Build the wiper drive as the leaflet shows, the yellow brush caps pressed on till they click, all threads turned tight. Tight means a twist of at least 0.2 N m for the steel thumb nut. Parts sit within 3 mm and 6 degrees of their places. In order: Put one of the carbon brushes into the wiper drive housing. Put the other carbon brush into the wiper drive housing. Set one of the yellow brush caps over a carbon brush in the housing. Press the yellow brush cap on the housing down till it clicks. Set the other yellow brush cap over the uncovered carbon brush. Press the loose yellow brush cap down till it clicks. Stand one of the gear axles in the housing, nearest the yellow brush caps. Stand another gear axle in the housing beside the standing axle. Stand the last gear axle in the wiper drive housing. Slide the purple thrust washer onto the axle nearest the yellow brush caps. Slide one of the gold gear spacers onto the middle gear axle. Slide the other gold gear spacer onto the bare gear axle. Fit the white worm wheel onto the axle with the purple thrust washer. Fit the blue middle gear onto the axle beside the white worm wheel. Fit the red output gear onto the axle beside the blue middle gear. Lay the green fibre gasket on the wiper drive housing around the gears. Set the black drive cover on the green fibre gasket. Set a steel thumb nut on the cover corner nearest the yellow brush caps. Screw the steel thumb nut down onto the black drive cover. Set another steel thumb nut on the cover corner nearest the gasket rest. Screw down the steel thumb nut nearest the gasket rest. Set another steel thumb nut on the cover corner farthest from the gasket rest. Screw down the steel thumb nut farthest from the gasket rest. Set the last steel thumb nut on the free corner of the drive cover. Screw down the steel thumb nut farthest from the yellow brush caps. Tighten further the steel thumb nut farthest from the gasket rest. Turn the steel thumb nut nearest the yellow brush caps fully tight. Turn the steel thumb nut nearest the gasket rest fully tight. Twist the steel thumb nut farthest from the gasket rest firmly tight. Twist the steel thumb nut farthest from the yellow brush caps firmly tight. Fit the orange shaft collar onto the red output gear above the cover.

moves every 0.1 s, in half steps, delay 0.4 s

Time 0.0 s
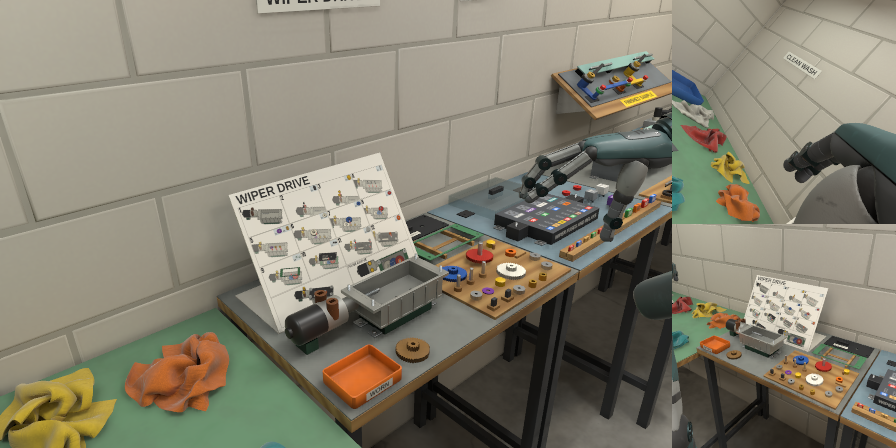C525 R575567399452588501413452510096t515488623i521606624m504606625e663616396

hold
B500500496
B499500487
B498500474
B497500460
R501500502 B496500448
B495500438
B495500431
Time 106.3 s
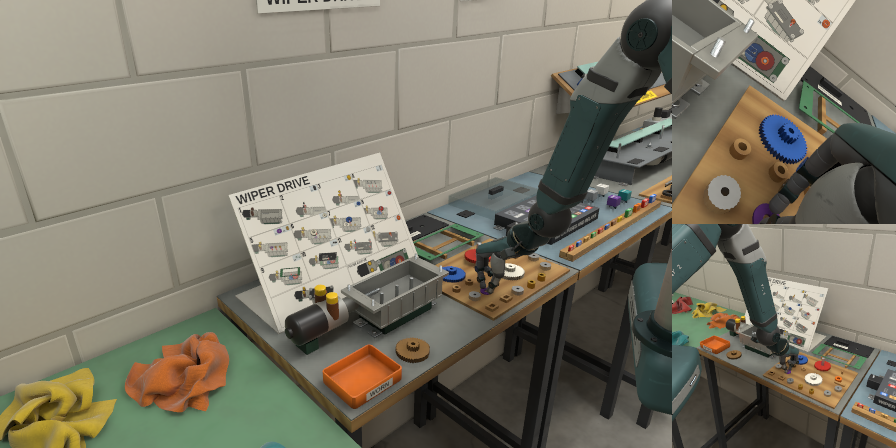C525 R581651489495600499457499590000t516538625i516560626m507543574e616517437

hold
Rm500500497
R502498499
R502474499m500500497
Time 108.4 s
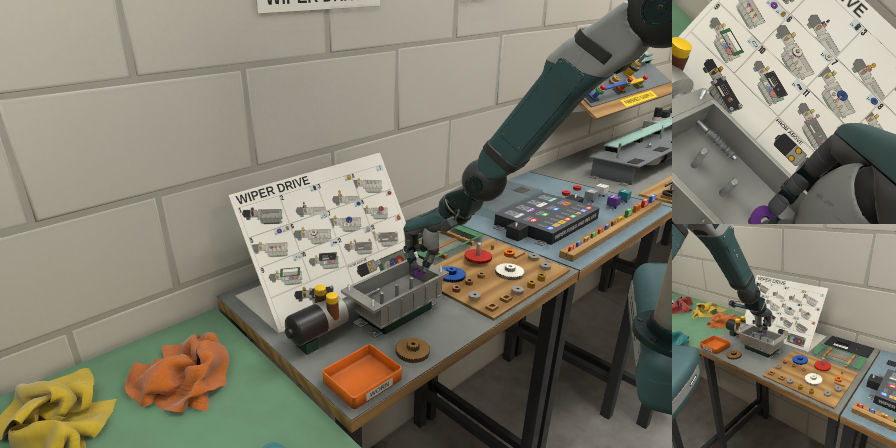C525 R538628474496600497431499572000t514537624i516558625m507545563e605509419

Rt501508497i500492497
Rt501506498i500493498
R499500498500500500500m500500501
R498502501498502501500
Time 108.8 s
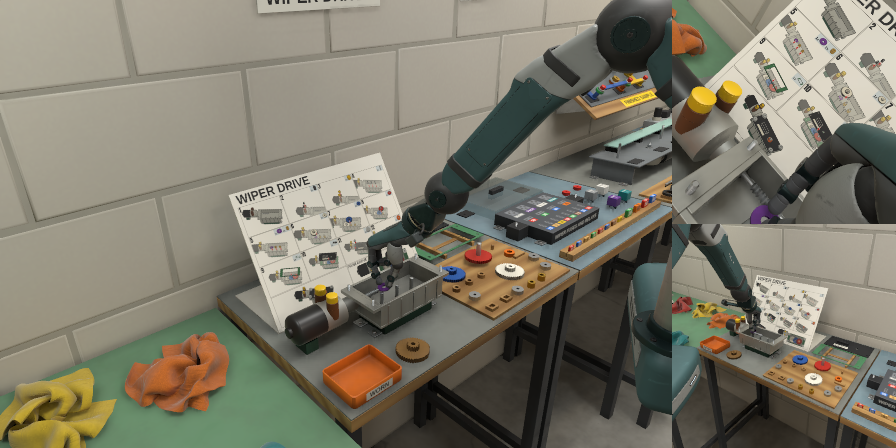C525 R522631468496600497424499565000t514537624i517559626m507545563e596515417

R500506503498506504500
R501508502498506504500
R500510500
R500510500
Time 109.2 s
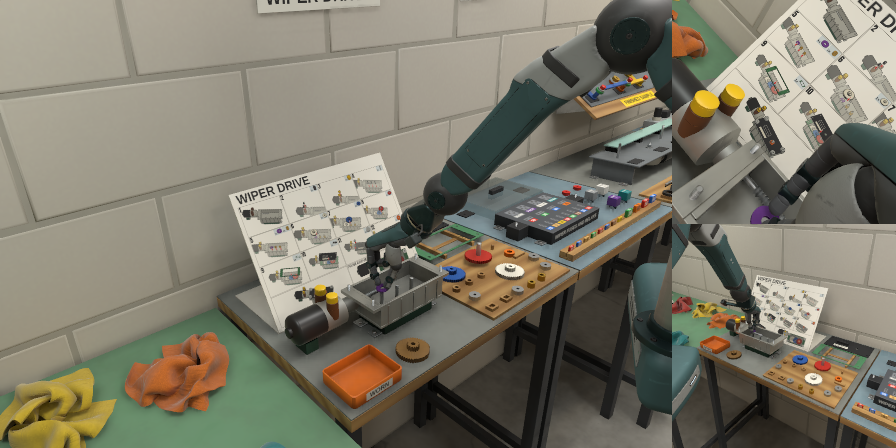C525 R521631467496600496424499565000t514537624i516558626m507545563e596515417

R500510500
R502510499
R502508499
R500504500
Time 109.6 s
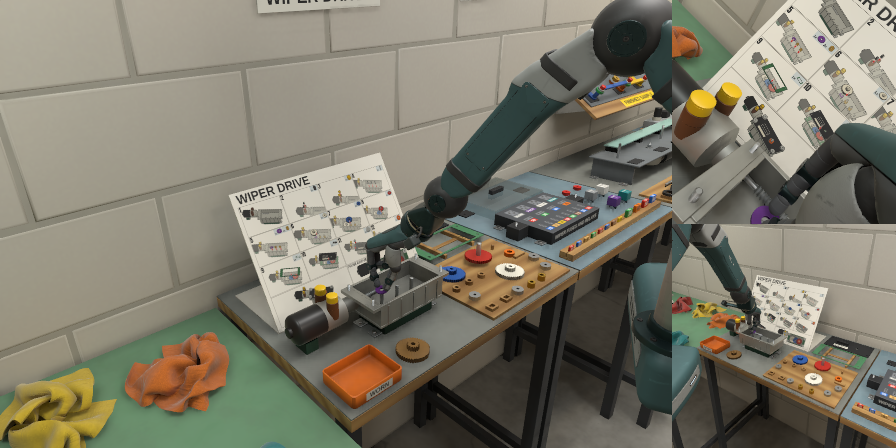C525 R521633467494600495426498567000t514537624i516558626m507545563e595516418

hold
R500500500
hold
Ri501494498m499500501
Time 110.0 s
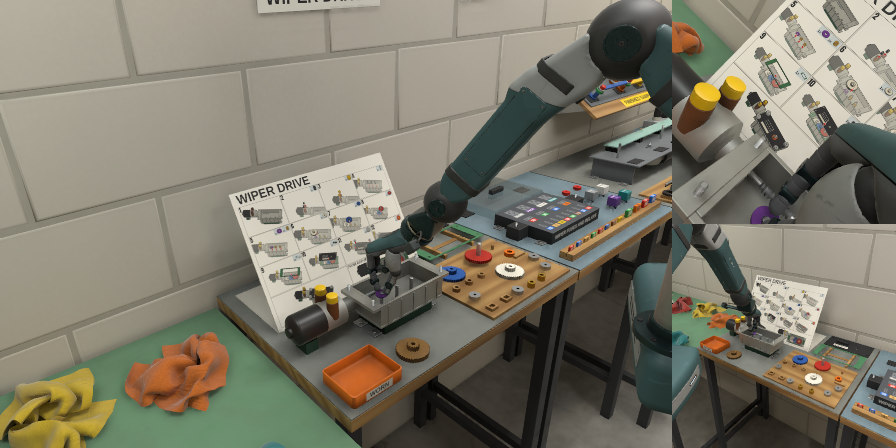C525 R521635467494600495426499567000t514537624i516558626m507545563e595517418

Rt501502499i500498498m499500502
Rt501493500i500506499m500499504
Rt501487500i500512500m500499508
Rt500487501i499512501m500499505
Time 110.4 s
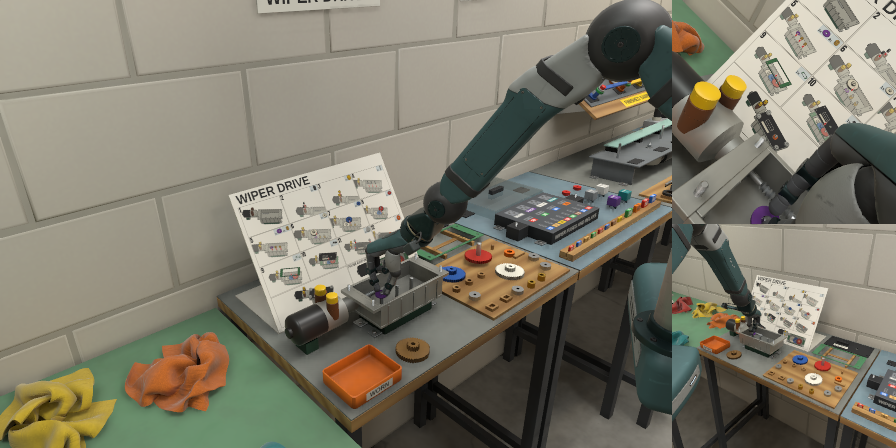C525 R521635467494600495426499567000t514537624i516558626m507545563e595517418

hold
Rm500500502
Rt500499500
Rm500500502
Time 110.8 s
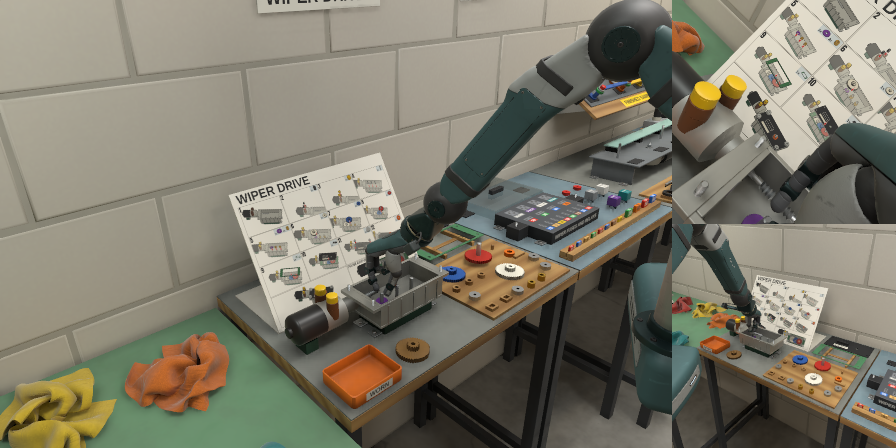C525 R521635467494600495426499567008t515531624i516564625m507544568e595517418

Rm500500502
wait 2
R500492500
R503464500
R508434501t500502500i500499500
